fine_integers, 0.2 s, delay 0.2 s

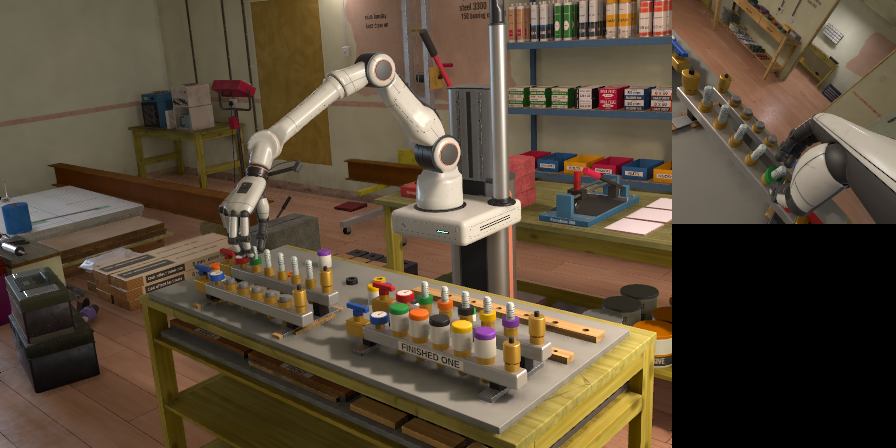R 758 -92 157, 0 0 -100, 96 26 0, 35, tips 21 38 176, 33 95 178, 9 95 177, -14 58 88, -31 56 79. Base. Camera 1916 1473 742, -66 -70 -27, -71 70 -8
75826,-9173,15699,-19010,-24934,-14,3538,2110,3828,17616,3331,9509,17804,880,9484,17746,-1403,5794,8796,-3080,5632,7897,0,0,0

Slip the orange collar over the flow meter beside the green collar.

71008,-10595,19441,-18759,-25122,-33,3848,2111,3631,17616,3331,9608,17804,879,9681,17745,-1402,5729,9284,-3014,5617,8193,-1,14,-2
